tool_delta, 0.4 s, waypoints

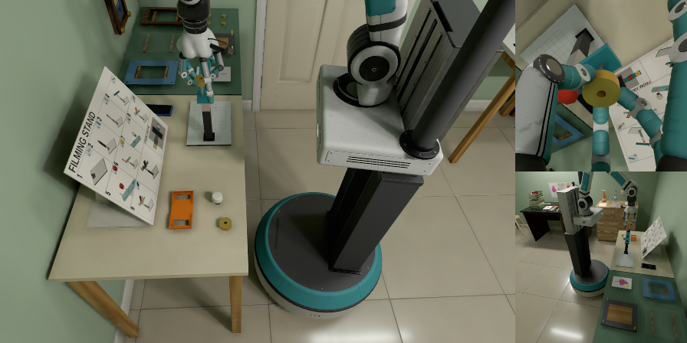R -133 577 788, 0 100 1, -100 0 -5, 30, tips 0 -22 146, 89 -29 146, 14 19 146, -14 19 146, -91 -30 145. Base. Camera 1647, 4 78 62, 100 -5 0

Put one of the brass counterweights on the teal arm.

R500501509499498500485t500519489i500500500m489486491r511484490l500500500 B500500500
